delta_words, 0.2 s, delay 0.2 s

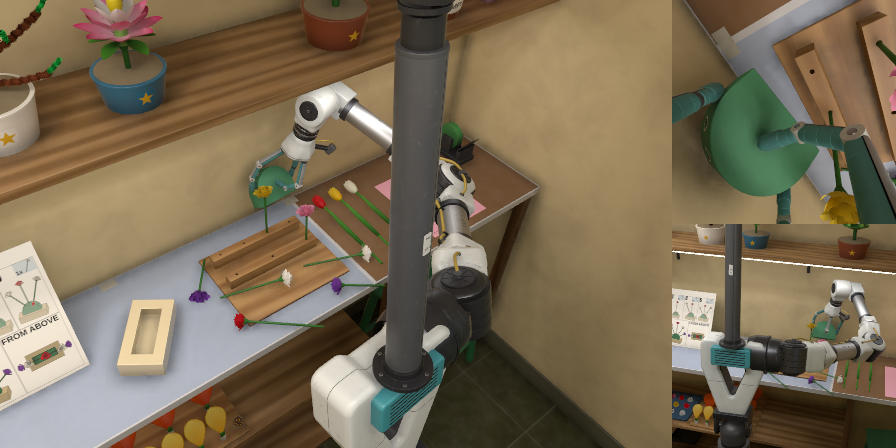R -98 1026 1174, -31 95 5, -32 -5 -95, 95, tips 0 -71 200, -16 -11 180, -62 36 199. Base. Camera 1152, 3 70 72, 100 -5 0

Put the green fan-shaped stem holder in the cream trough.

R left 30 up 82 near 19 tipaway 8 ccw 2 tipleft 13 close 15t500509501i498499499m511490501 B500500500
